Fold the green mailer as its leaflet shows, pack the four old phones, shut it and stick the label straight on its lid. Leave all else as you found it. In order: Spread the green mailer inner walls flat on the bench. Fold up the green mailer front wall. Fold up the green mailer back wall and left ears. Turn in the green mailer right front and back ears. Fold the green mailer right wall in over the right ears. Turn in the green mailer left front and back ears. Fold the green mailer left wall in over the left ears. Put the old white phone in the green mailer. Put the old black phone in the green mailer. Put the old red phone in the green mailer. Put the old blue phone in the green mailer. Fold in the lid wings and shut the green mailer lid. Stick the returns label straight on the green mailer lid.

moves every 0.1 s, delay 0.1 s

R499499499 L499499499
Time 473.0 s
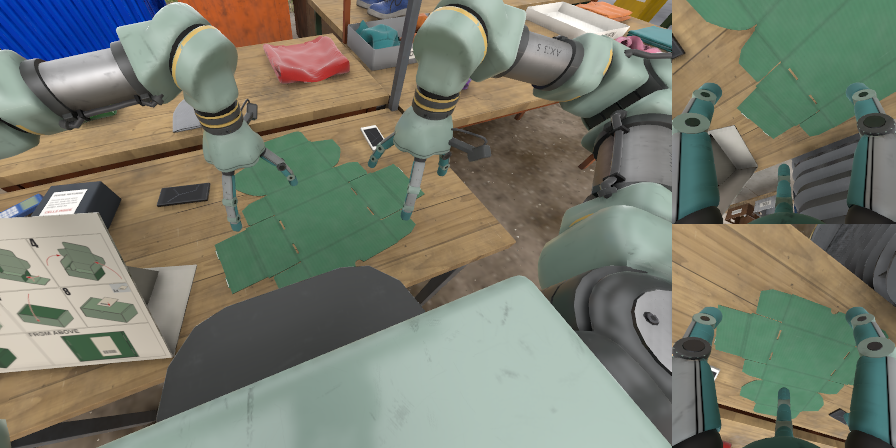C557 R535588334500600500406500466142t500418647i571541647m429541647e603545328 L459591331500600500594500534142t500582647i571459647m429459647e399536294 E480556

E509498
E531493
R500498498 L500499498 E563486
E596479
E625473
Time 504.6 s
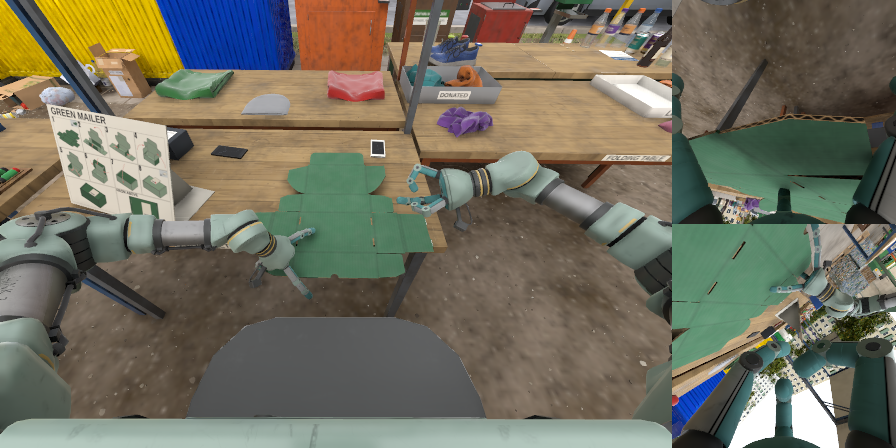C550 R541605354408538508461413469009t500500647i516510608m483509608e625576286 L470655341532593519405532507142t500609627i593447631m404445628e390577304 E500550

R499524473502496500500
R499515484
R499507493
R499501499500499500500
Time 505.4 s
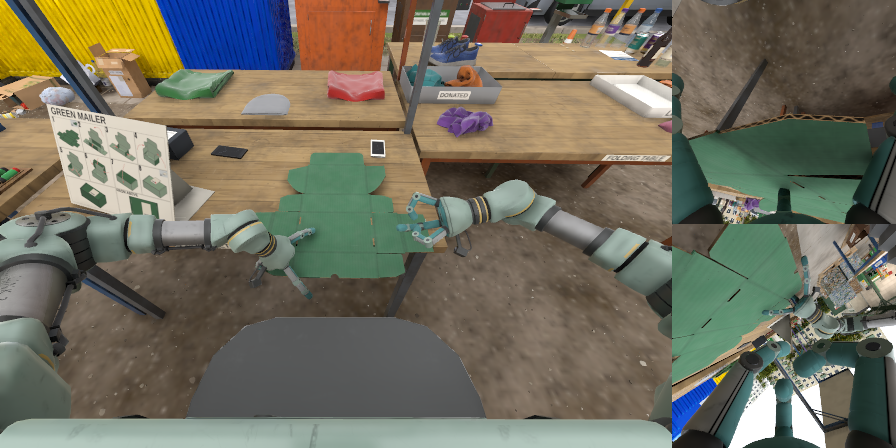C550 R541614344407538503464414464009t500500647i516510608m483509608e627580280 L470655341532593520405532507142t500609627i593447631m404445628e390577304 E500550

hold
hold
R499499501
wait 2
Lm509511508
Lt500501499
hold
R499497503
R499485517499503499500
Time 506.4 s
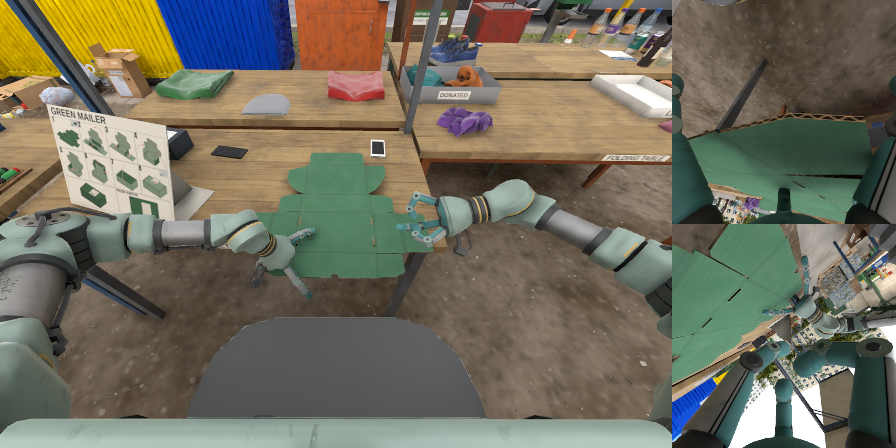C550 R541614344407538503464414464009t500500647i516510608m483509608e627580281 L470655341532593520405532507142t500609627i593447631m404445628e390577304 E500550

R499471534497506499500
R499462548496508499500
R499462553496508500500
R499468557496509500500
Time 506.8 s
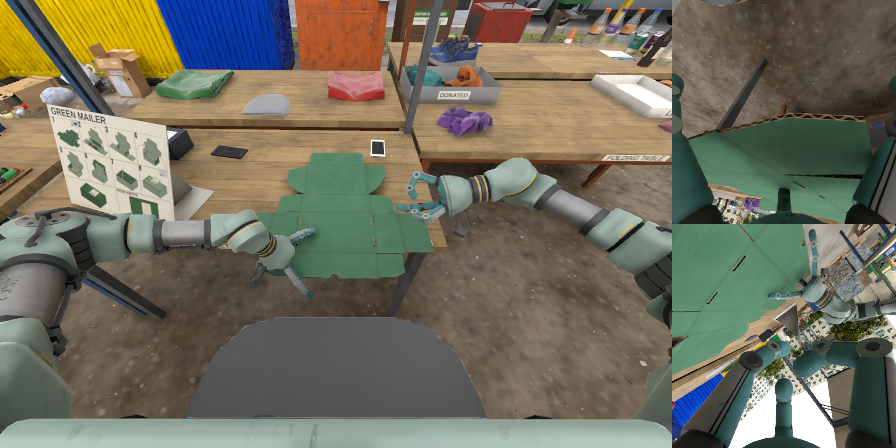C550 R541605356408539508461413470009t500500647i516510608m483509608e624576286 L470655341532593520405532507142t500609627i593447631m404445628e390577304 E500550

R500476559495510500500
R500487562495511500500
R501497563496512500500 Lt500502498
R505509561497513500500
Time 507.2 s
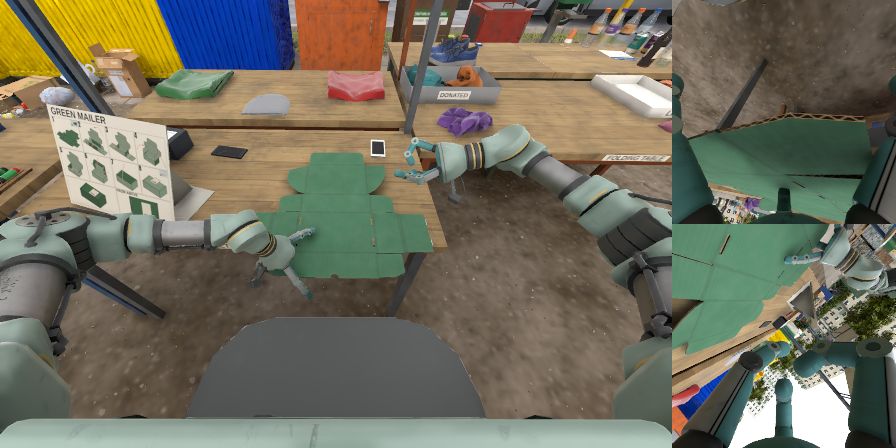C550 R541598378409539516458411480009t500500647i516510608m483509608e615572299 L470655341532593520405532507142t500609627i593447631m404445628e390577304 E500550

R512517552497513500500 L496509494
R525520524500508498500 L496492494
R532518493503500495500 L496475492492500505500t500502498
R519516470511487487500 L494472482494505504500t500501499m509510508
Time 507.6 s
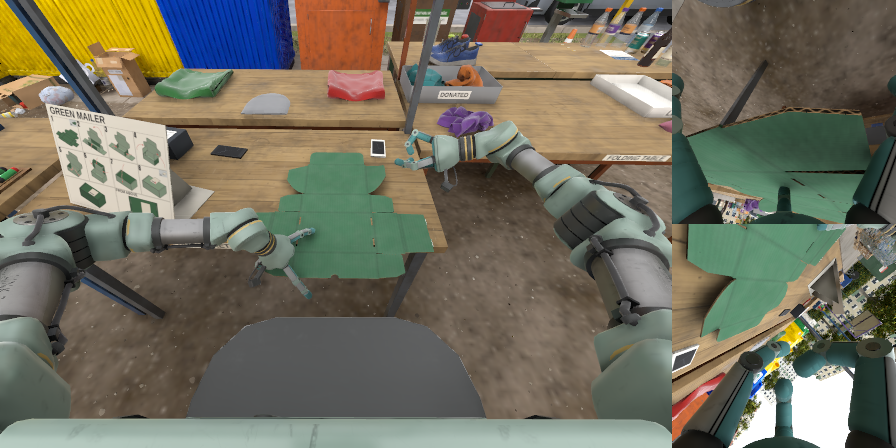C550 R547603393412540526455411487009t500500647i516510608m483509608e603572307 L470653340531593518405531506142t500608628i593447631m407447631e390576303 E500550

R495514462518475480500 L493478471498511502500m505505504e490482497
R473514462523467474500 L491491461501516500500m496494496e484488490
R463514465524465472500 L489499459502518499500m492491493e483495486
R458514468525465472500 L488503458503519499500m493492494
